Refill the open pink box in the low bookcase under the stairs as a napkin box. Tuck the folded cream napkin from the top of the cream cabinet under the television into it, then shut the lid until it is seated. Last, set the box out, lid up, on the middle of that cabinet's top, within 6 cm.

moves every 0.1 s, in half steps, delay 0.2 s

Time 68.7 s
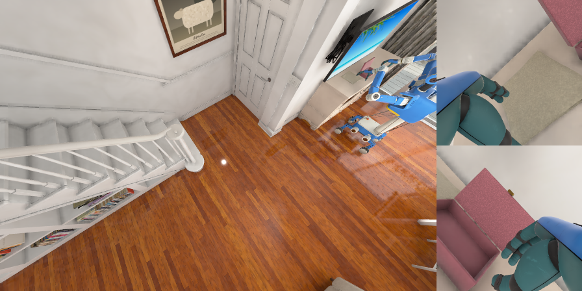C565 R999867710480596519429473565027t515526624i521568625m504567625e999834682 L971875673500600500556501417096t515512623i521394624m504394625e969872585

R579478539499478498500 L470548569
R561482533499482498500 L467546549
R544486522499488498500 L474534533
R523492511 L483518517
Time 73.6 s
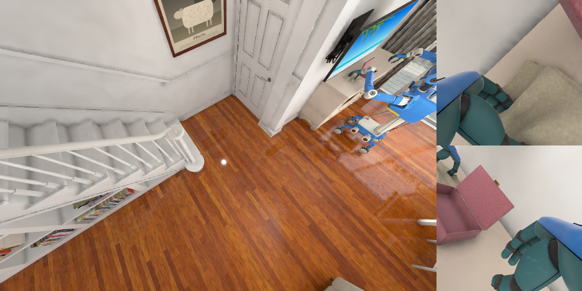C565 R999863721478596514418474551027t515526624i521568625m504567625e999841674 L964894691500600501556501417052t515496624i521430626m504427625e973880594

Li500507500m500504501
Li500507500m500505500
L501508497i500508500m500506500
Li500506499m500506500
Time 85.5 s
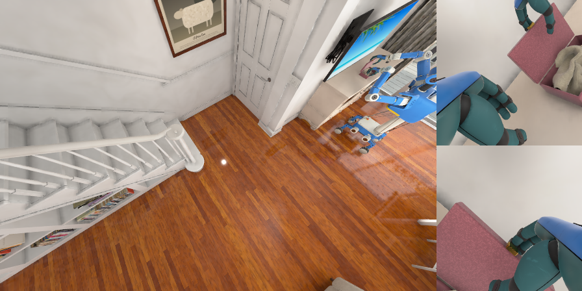C565 R999861715481593531450463579043t515518624i521576625m504576625e999823685 L988864667495598521524521405027t515474624i521432625m504432626e967876578

R536528437528500517500
R538538443528500517500
R535544446528500517500 L502498499
R531550452523500515500
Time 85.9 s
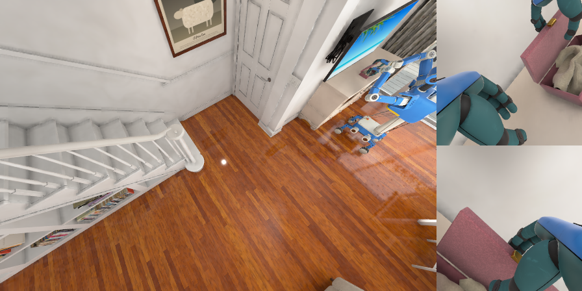C565 R999865705471584547455445571043t515518624i521576625m504576625e999821685 L988864667495598521524521405027t515474624i521432625m504432626e967876578

R526552456517500511500e479514508
R523550464514500508500e472514506
R519542471511500507500e472514506
R513532482508500504500
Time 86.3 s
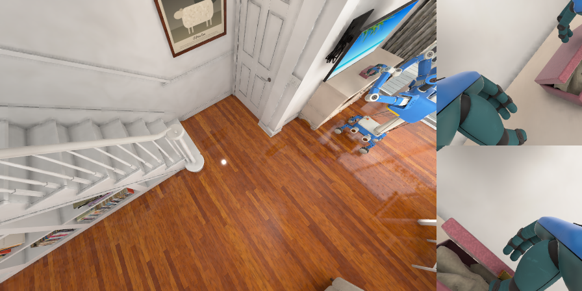C565 R999877696463573558461431561043t515518624i521576625m504576625e999824686 L988864667495598521524521405027t515474624i521432625m504432626e967876578

R509524490
R505516496
R503510497
R502506499
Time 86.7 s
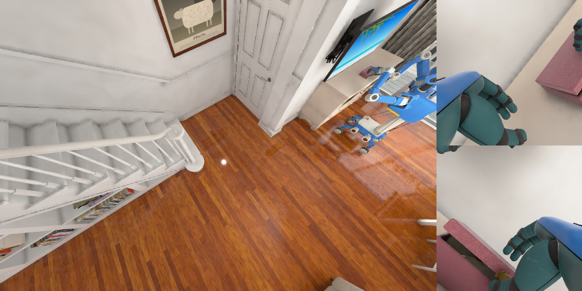C565 R999881694463571560462429560043t515518624i521576625m504576625e999827687 L988864667495598521524521405027t515474624i521432625m504432626e967876578

R502504499
R502504499
R502504499
R502504499
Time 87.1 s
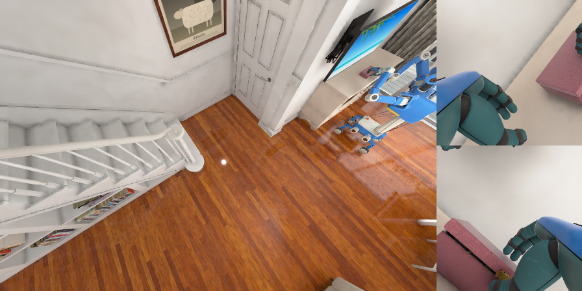C565 R999883694463571560462430560043t515518624i521576625m504576625e999828688 L988864667495598521524521405027t515474624i521432625m504432626e967876578

R502502499
R504502499501500502500
R504502499
R502504499
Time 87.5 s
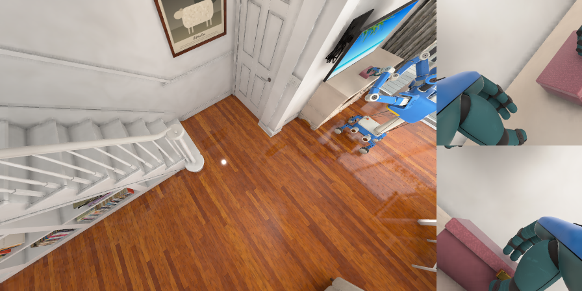C565 R999884694462571560462429560043t515518624i521576625m504576625e999828688 L988864667495598521524521405027t515474624i521432625m504432626e967876578

R502504499
R502504499
R504504499
R502506499
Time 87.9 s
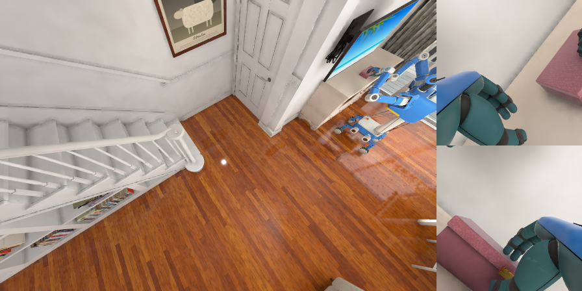C565 R999885694462570560462429559044t515518624i521576625m504577625e999829689 L988864667495598521524521405027t515474624i521432625m504432626e967876578

R502508499
R503508501m500498500
Rm500497500
Rm500496500
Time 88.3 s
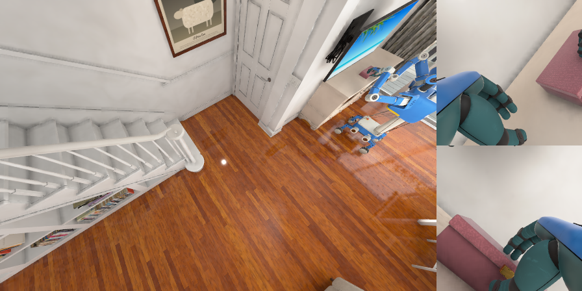C565 R999885694462570561463428559045t515518624i521577625m504578625e999830689 L988864667495598521524521405027t515474624i521432625m504432626e967876578

R501506502i500498500
Ri500497500m500495500
R504498500494500496500t500491500i500508500m501505500e507490495 L501500504501498497500t500512500i500489500m500488500
R509484496486500492500i500510500m501507500 L501504508501496491500t500518500i500483500m500484500
R518470502479502489500i500510500m500508500 L503510514501492485500m500485500
R526460512471500490500i500503500m500504500 L505514519500490483500
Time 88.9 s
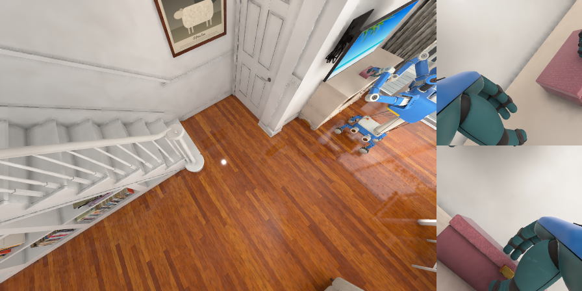C565 R999885693464573558461432561056t515512624i521583625m505582625e999828688 L988865667497598521526521406045t515483624i521423626m504423626e967877578

R533462524466498489500 L507516523500488478500
R533462532462498491500i500498500 L505520526501486474500
R537468542461498493500 L506522528502484471500
R542478550460496496500e590510496 L504524528502484471500
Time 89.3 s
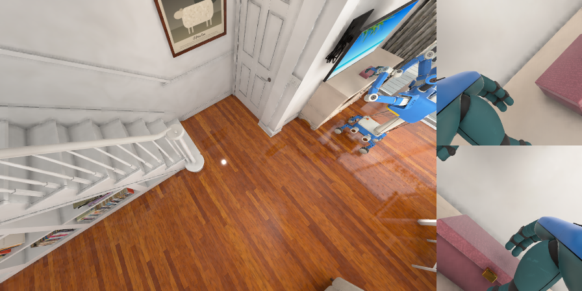C565 R999879697470586541456450574062t515509624i521586625m504586625e999825687 L989868672510597521536517408062t515492624i521415625m504415626e968880581

R550492560460494502500e592522495 L504522528503484473500
R555500567460494507500 L506522528502484471500
R556508571461494510500 L506524528502484471500
R555512571461494510500 L506526528500484472500
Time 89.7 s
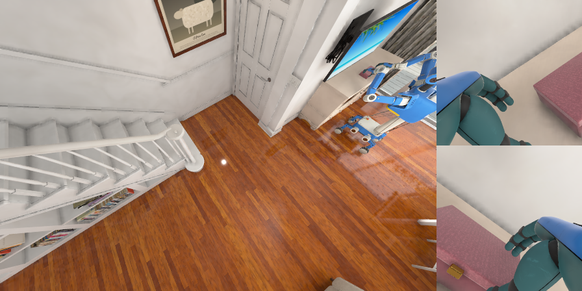C565 R999877707469594514453472584062t515509624i521585625m505586625e999829687 L990873678527593525549509413062t515492624i521415625m504415626e969885584

R545522569462496512500 L509534529502486476500
R531534561463498514500 L513544529502488482500
R511548547466500513500 L518554530500494489500
R496556534474500510500 L522558530500498496500
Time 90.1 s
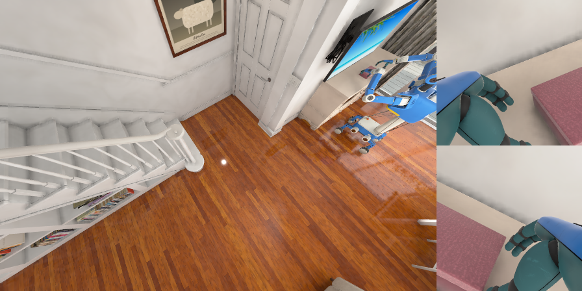C565 R999880719462592491452489587062t515508624i521585625m505586625e999837687 L992879683539588528557502418062t515492624i521415625m504415626e971891586

R477550513483500506500e473514519 L525550527
R466534494 L527532522
R465516481498500501500 L527512515
R476504481 L521502509
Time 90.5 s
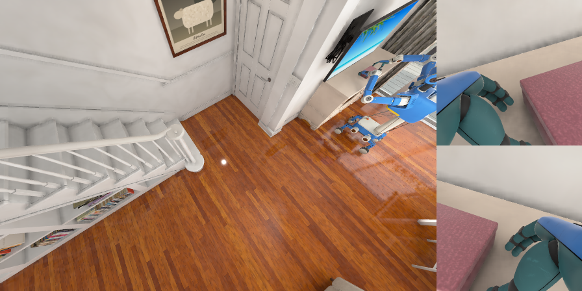C565 R999891724457587475452501588062t515508624i521585625m505586625e999840690 L997891690541586529558500419062t515492624i521415625m504415626e974897589

R484498487 L517498506
R488496490 L513496506
R490498491 L512496504
Lt502500500
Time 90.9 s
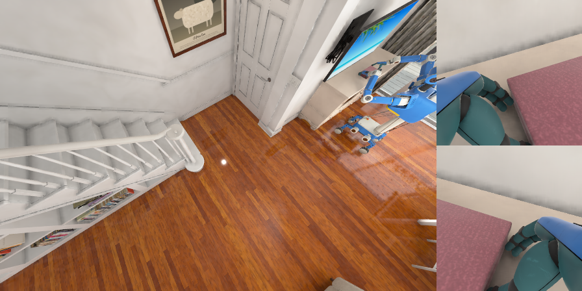C565 R999892722457587475452501588062t515508624i520585625m505586625e999840691 L999891692541587529559500419062t514492624i520415625m504415626e975897591

Rt502500501i502500500 Lt503499500i502499500
Rt503500501 Lt504500501
Ri503500500 Lt505500501i503500500
R493496494 L507496502
R493484494t504499500 L507484502t506500500i504500500
R494470496 L508470504
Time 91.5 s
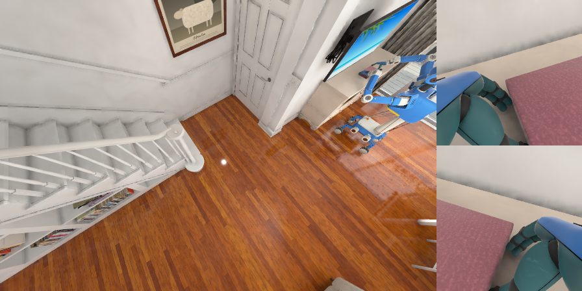C565 R999892721457587476453501588062t513509625i520585625m505586625e999840691 L999891692540587529559500419062t513492624i520415625m504415626e975897592

R496460506t505499500i503500501 L509460514t506500500
R500462522 L513464529502500499500t506500500
R498474541i504500501 L516476549
R500488556t506499500i504499500 L518490564i503500501
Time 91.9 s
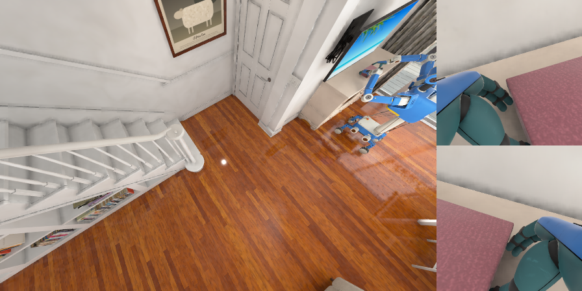C565 R999888723457587476453501588062t513509624i520586625m505586625e999839691 L999886694540587529559500419062t514492624i521414625m504415626e976893595

R500494562t506498500 L516496571t506499501
R500494564501496502500e475514514 L516496571502500499500t507500501
R500494562e471514515 L518494570i503501500
R498496558501496502500t506499500e471518515 L518496566t507500500
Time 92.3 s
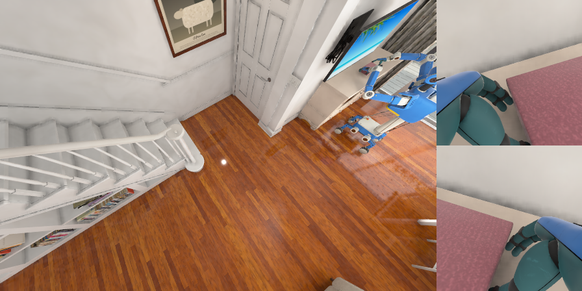C565 R999886738457587475453502588062t515509624i521586625m505586625e999842693 L999885708540587529560499420061t514491625i521414626m504415626e981889605

R496510540e475520514 L516510549t503498500i501500500m500501500
R494522519 L513524529t501494499i500503500m500502499
R492526501 L511528513t501493500i500504500
R492520495t505499500i502499500 L510524503t502495500
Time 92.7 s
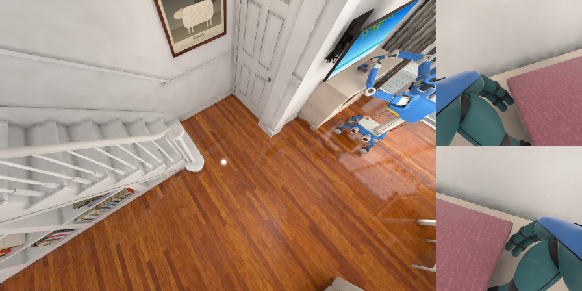C565 R999889748458587475452502588062t515508624i522585625m505586625e999845695 L999888718540587529560499420061t513491624i521414626m504416626e986887611

R492510490 L508512499t503498500i501504500
Lt503500500i501503500m500499500
Lt503502500i501502500
Rm499499500
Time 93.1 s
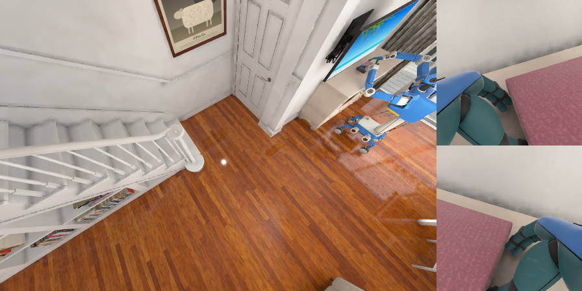C565 R999892749457587475452501588063t516508624i522585625m505586625e999846696 L999891718540587530561500420057t512487624i520414625m504417625e986890611

Lt503502500
R500494496t504496501i501504500m499503500 L500498494t503503500i502501500m500499500
R514488503501498502500t504495501m499504500 L487494483t503505500i502499500m500497500
R532476505504496500500t504495500i501505500 L477484468501502502500t502506500i501497500m500496500
R551464498512496498500t500498500i499502500m500501500 L474470452500504511500t501505500m500496500e470484466
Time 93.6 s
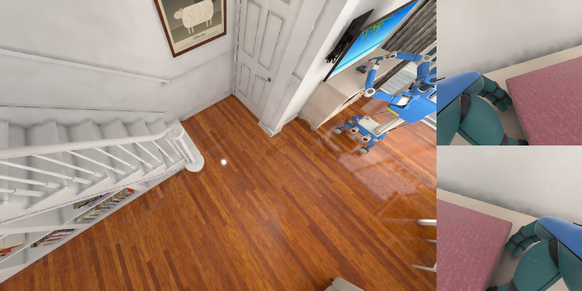C565 R999891749457587475451501587070t519504625i523588625m504589625e999847695 L999891717540587530560500420061t515491624i521414625m504414625e985890610

R559452482518492491500t497501500i499500500 L482458436499508520500e467476463
R565444467525488486500t496502500 L495446425497512527500i500499500
R566440460528486483500i499499500 L504442419495514532500
R568440459527488481500 L506440419496514534500
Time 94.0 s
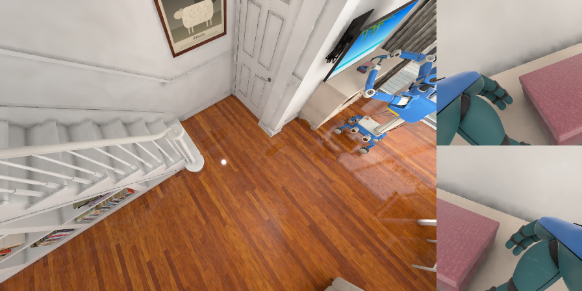C565 R999883746464592485445492583070t516504625i522589625m504589625e999844691 L998883704529592527555507417068t515494624i521412625m504411625e979886603

R568440459527488481500 L508442418494514534500
R567442458527486481500 L508442418493512533500
R564446461527486481500 L507444423495512532500
R561450464526488484500 L506448430496512529500
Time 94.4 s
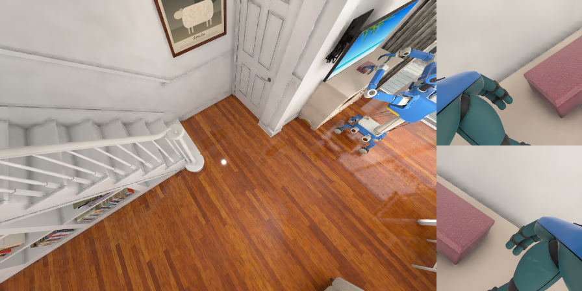C565 R999872739476597501437484576069t516505625i521589625m504589625e999841683 L999872688508597522544516412068t515495624i521412625m504411625e974879596

R549458471520490486500 L503458441496510525500
R538466475515492490500 L503466452496508518500
R524478485510496492500 L503478467496506512500
R512490491 L501488485498502505500
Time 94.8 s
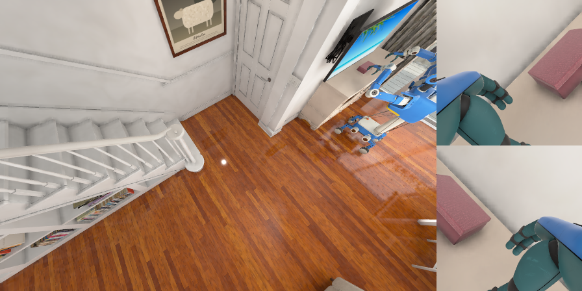C565 R999865735483598512431480569069t516505625i521589625m504589625e999841677 L999865678495598520536521409068t515495624i521412625m504411625e971872591

hold
hold
hold
hold
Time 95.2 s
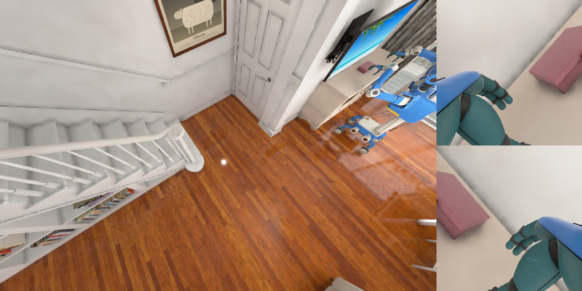C565 R999864734485598514430479569069t516505625i521589625m504589625e999841676 L999864676493598519535520408068t515495624i521412625m504411625e971871591

hold
R499496496
hold
hold
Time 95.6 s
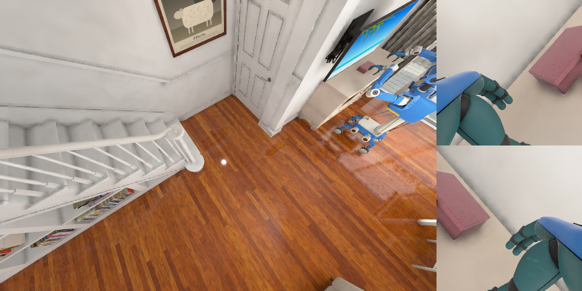C565 R999864734485598514430480569069t516505625i521589625m504589625e999841676 L999864676493598519535520409068t515495624i521412625m504411625e971871591

R499496496
hold
hold
hold
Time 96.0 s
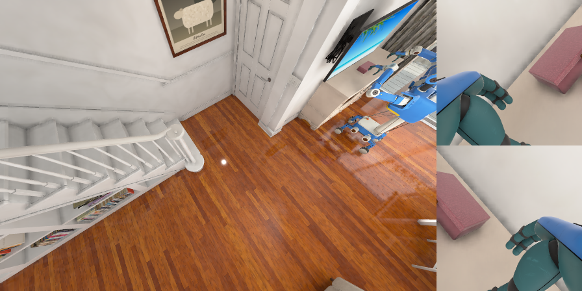C565 R999864734485598514430480569069t516505625i521589625m504589625e999841676 L999864676493598519535520409068t515495624i521412625m504411625e971871591

done
